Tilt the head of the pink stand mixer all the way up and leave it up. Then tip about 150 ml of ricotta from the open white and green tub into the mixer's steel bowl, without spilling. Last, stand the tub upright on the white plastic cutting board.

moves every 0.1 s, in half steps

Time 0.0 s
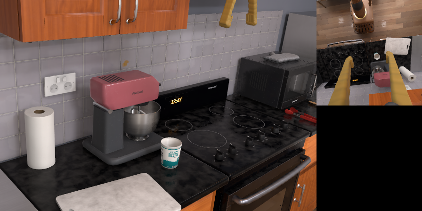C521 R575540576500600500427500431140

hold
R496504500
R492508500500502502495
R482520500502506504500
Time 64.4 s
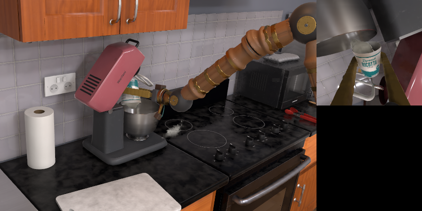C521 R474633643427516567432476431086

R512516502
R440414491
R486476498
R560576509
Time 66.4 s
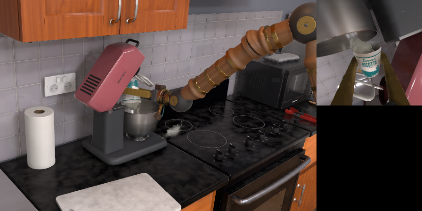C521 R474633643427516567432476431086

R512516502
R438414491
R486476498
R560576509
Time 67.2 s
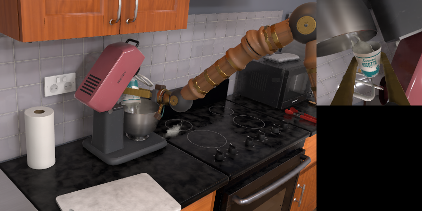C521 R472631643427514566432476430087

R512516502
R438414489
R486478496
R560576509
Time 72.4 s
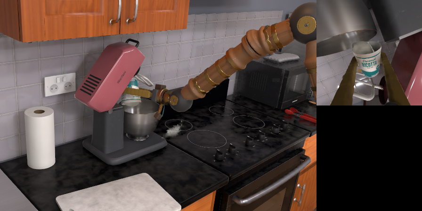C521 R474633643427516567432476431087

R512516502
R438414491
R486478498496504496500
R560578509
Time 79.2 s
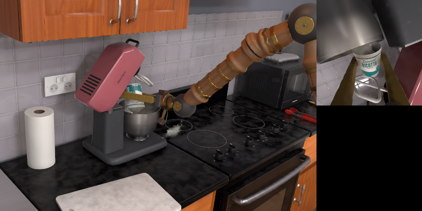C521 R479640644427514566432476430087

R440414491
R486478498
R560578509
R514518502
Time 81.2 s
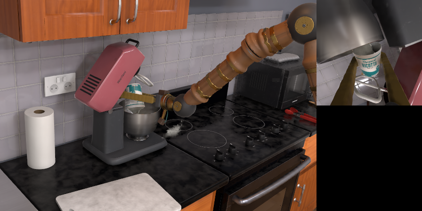C521 R479640644426514566433476430087

R440414491
R486478498
R560578509
R512516502
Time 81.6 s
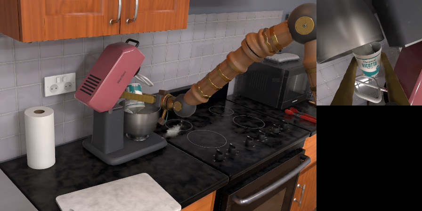C521 R479640644426514566433476430087

R440414491
R486478498
R560578509
R512516502
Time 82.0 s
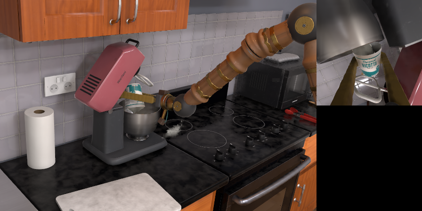C521 R476637643427515567432476431087

R440414491
R486478498
R560578509
R512516502
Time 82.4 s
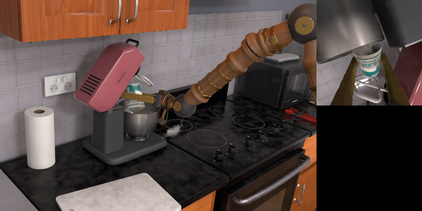C521 R479640644426514566433476430087

R438412491
R486476498
R560578509
R512516502
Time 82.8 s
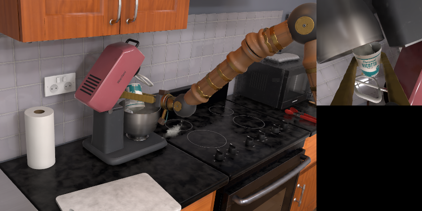C521 R479640644426514566433476430087

R440414491
R486478496
R560578509
R512516502
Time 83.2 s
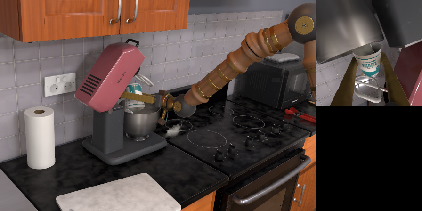C521 R479640644426514566432476430087

R438412491
R486476498
R560578509
R512516502
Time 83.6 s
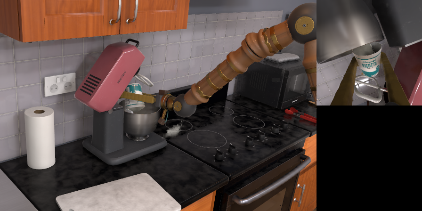C521 R479640644426514566433476430087

R438412491
R484476496
R560578509
R528536506
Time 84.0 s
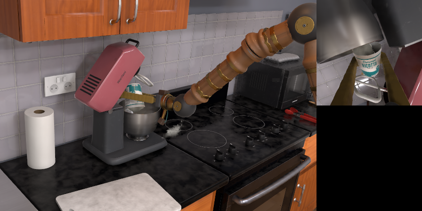C521 R479640643426514566432476430087

R458442494
R452432490
R482470494
hold
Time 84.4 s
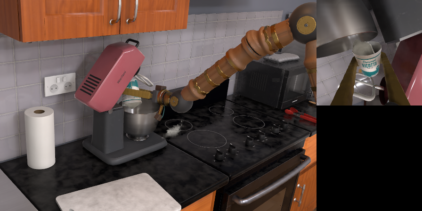C521 R472631642427515567432476431087

hold
hold
hold
hold
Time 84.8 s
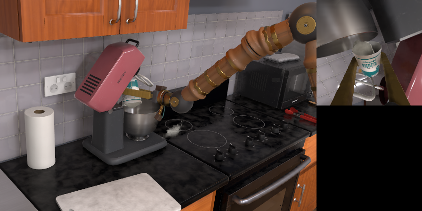C521 R472631642427514566432476430087

R500498500
hold
hold
hold
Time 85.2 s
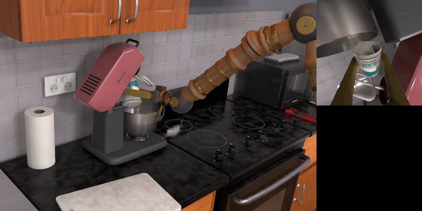C521 R472631642427514566432476430087

hold
R502502498506494500500
R504506496512490500500
R504506494514488500500
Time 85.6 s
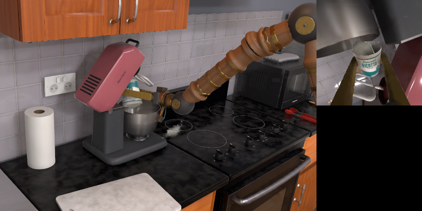C521 R473632642424511564435480427087

R510510496512488500500
R536540498508492500500
R546554500
R482480502
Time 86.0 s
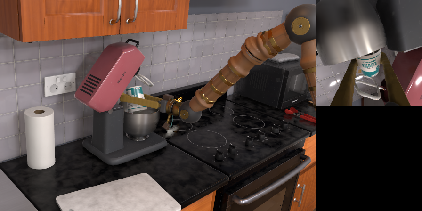C521 R479639641420507560440484422087

R424412501
R488482498
R570578497
R514516500
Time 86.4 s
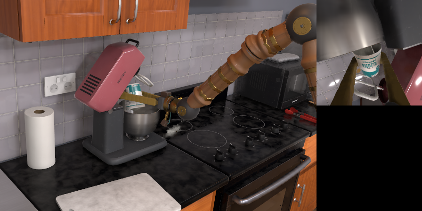C521 R478638641421508560439484422087

R432420503
R484478500
R568576497
R514516500
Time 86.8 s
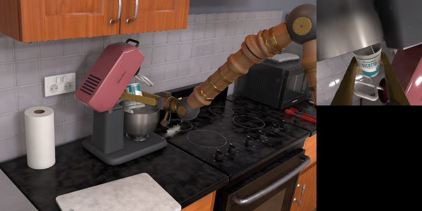C521 R478638641421508560439484422087

R432420503
R484478500
R568576497
R516516498
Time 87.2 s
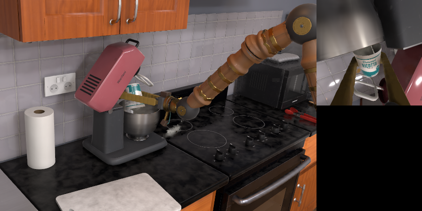C521 R475635641421508561439484422087

R434420501
R484478500
R568576499
R516516500
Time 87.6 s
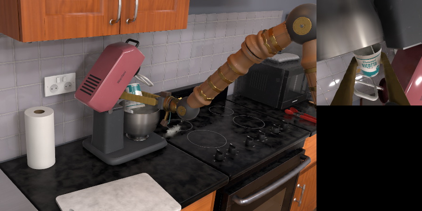C521 R478638641421508560439484422087

R432422501
R484480500
R568576499500500498500
R516516500
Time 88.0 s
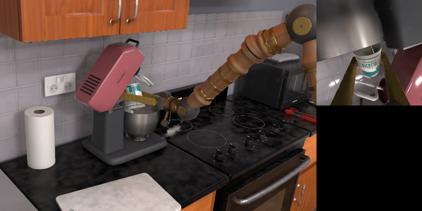C521 R478638641421508560439484422087

R432420501
R484478500
R568576499
R516516500
